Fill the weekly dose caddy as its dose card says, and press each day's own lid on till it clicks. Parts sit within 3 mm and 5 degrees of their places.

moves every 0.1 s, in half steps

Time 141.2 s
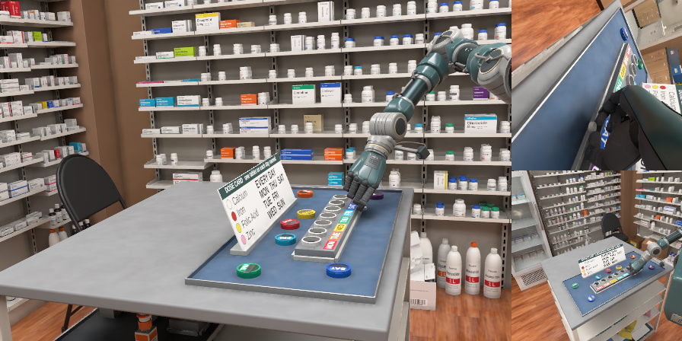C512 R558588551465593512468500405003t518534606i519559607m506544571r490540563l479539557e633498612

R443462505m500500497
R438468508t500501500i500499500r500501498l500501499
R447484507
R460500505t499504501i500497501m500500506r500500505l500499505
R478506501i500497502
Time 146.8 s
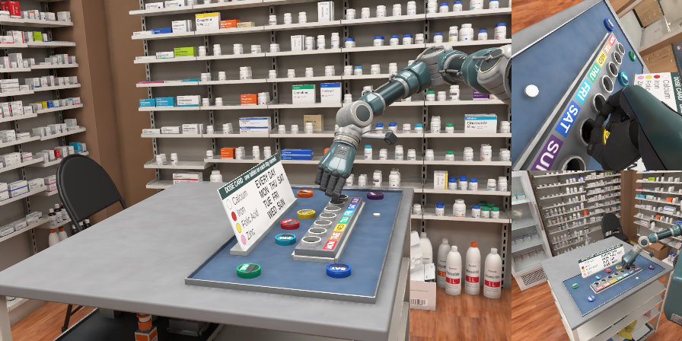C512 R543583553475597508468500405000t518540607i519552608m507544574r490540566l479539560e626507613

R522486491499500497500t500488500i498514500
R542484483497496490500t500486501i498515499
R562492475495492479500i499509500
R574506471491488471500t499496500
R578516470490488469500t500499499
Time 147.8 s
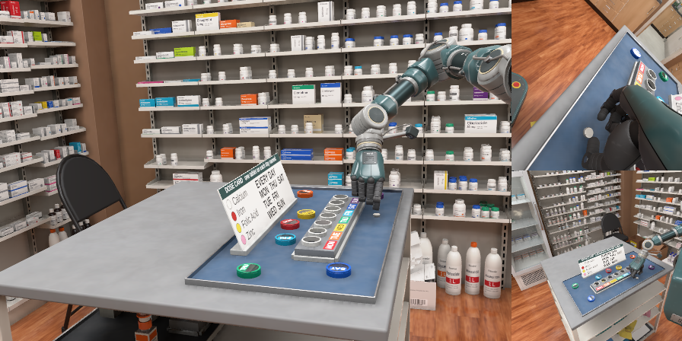C512 R567587545500600500478500402015t517526606i517568608m507544574r490540566l479539560e629503613

hold
R501514498
R501528498
R503532499
R503526499
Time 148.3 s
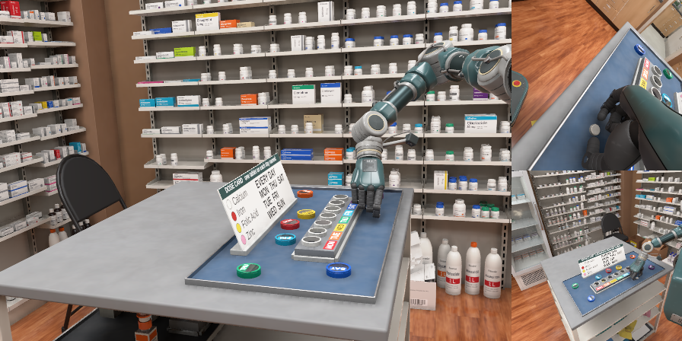C512 R567592545500600500478500403015t517526606i517568608m507544574r490540566l479539560e627505613

R503516497
hold
Ri499501501
hold
Rt500503500i500499501
R501502498t500505500i500496501
hold
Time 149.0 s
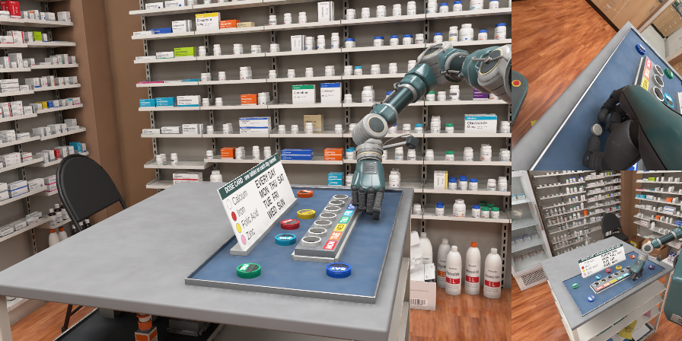C512 R567592545500600499478499402011t517529606i517566607m507544574r490540566l479539560e627506613

Ri500496501
Rt500502500i500496501
Ri500496500
Rt500502500i500495500
Rt500502500
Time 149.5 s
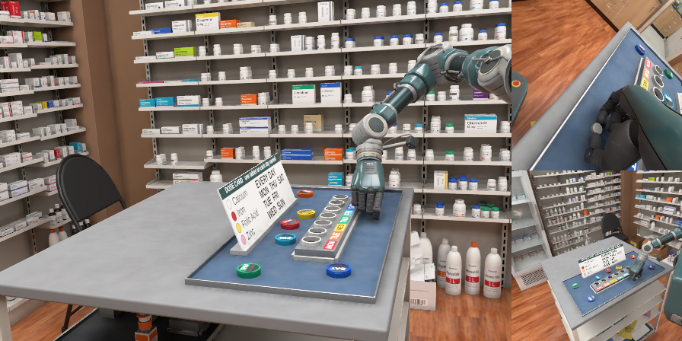C512 R567592545500600499478499402007t517532606i518563607m507544574r490540566l479539560e626506613

Rt500503500i500496500
R504502501i500496501
Rt500499500i500499500
R501500503t501501498i501497498m500500497r500500498l500500498
R494490504t501502498r500500497l501500497
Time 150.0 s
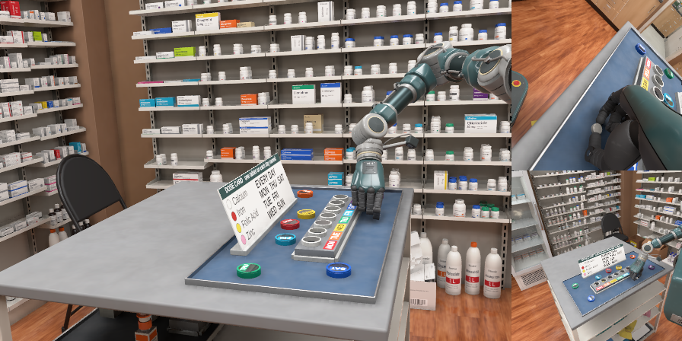C512 R567592545500600499478500403005t517533606i518561607m507544573r490540565l479539559e627506613

R483476507t501504499i501496499m500500497
R460464511t500503499m500500497r500500497l501501497
R441460517m500500497r500500497
R424462524500502500500t500503499m500500497l500500498
R420470527t500504499m500500497r500500497l500500498
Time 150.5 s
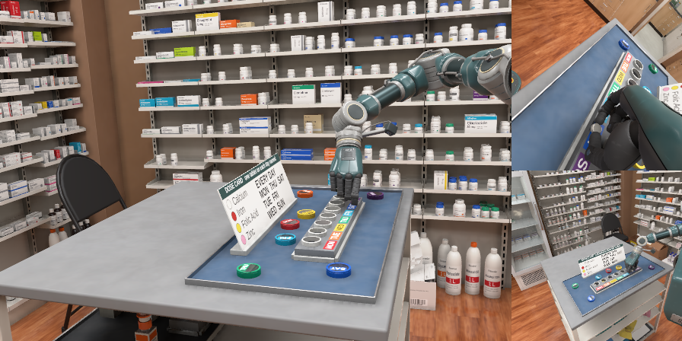C512 R553584550500600500477500403004t518533606i519560608m507544568r490540561l479540555e624509613

R433486523500502500500m500500497l500500498
R454500516
R476504507i500496498m500501498r499501499l500501499
hold
hold
